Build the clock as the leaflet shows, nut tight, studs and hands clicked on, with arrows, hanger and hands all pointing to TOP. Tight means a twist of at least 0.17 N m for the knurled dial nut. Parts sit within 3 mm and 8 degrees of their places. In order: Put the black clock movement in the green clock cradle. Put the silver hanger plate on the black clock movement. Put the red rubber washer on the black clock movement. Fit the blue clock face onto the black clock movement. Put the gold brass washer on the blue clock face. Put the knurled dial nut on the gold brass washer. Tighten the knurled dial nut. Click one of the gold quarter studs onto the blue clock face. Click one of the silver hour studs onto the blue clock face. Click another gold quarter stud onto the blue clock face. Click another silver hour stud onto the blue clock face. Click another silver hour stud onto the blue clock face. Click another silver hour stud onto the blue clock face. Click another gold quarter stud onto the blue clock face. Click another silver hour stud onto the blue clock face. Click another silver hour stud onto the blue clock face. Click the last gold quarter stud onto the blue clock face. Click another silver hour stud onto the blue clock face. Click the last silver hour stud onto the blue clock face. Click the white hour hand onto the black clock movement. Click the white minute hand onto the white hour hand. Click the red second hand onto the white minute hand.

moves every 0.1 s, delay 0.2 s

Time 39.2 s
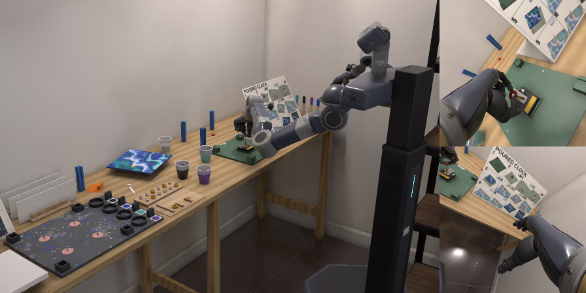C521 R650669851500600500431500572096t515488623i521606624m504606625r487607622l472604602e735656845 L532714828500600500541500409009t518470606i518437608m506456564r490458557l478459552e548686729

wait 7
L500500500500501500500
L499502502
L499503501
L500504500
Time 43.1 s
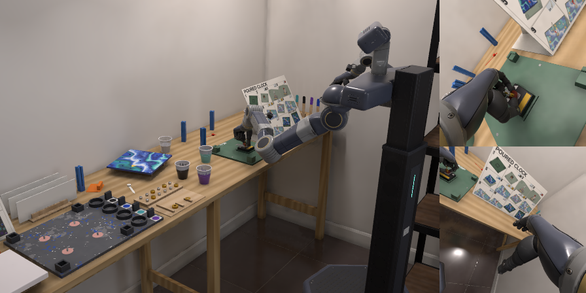C521 R650669851500600500431500572096t515488623i521606624m504606625r487607622l472604602e735656845 L532725829500600501541501409009t517470606i518437608m506456564r490458557l478459552e551691729

L500505500
hold
hold
Lt500498499
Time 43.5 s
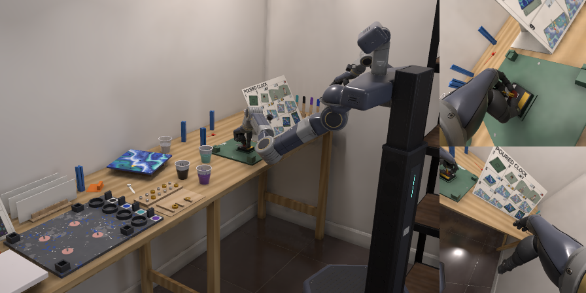C521 R650669851500600500431500572096t515488623i521606624m504606625r487607622l472604602e735656845 L532728829500600501541501409009t517470607i518437608m506456564r490458557l478459552e551692728

Lt500499499i500502499
Lt500501500i500499500
Lt500502500i500498500
Lt500503500i500496500
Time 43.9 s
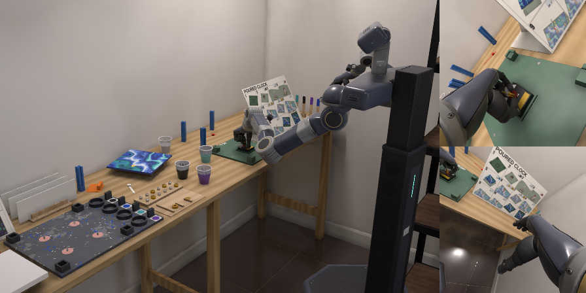C521 R650669851500600500431500572096t515488623i521606624m504606625r487607622l472604602e735656845 L532728829500600501541501409009t517470607i518437608m506456564r490458557l478459552e552692728

Lt500504500i500496500
hold
hold
hold
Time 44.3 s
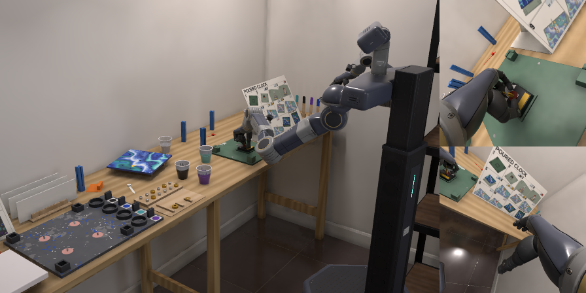C521 R650669851500600500431500572096t515488623i521606624m504606625r487607622l472604602e735656845 L531728829500600501541501409014t517473606i518434607m506456564r490458557l478459552e552692728

L500489499
L500476498
L501464491500499500500i499499500m500500502r500501502l500501501
L502456481500498500500m500501505r500501504l501502503e489485492
